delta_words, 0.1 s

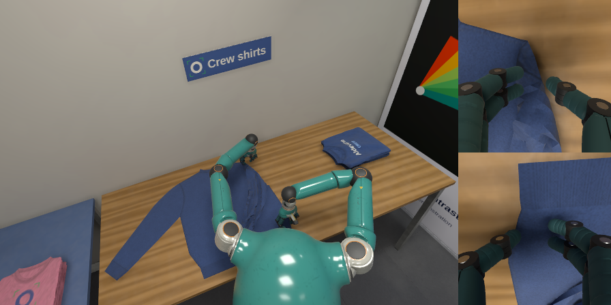R 162 1138 693, -1 100 0, -94 -1 -34, 31, tips 0 -24 145, 12 23 147, -12 23 147. L -10 1124 1149, -14 95 28, 97 8 22, 25, tips 0 22 146, 12 -20 147, -12 -20 147. Base. Camera 1185, -8 67 74, 99 11 0

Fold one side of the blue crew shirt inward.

R down 4 open 1t500500500i500501500m500501500 L right 1 down 6 tipleft 1 open 1t500500500i500500500m500500500 B500500500
